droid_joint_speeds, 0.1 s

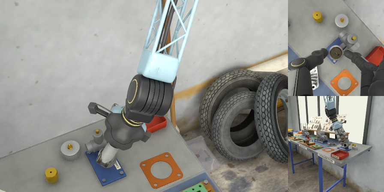R joints 41 79 42 102 56 -46 21, 769 -150 107, 37 -23 -90, -49 -87 3, 43, tips 0 -34 176, 30 125 157, 0 32 178, -30 125 157. Torso joints 794. Camera 803 567 1045, -13 -68 -72, -98 19 -1

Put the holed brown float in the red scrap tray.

[-0.01, 0.04, -0.02, -0.02, -0.05, 0.00, 0.03, 0.72, 0.000, 0.000, 0.000, 0.000, 0.000, 0.000, 0.000, 0.000, 0.000, 0.000, 0.000, 0.000, 0.000]
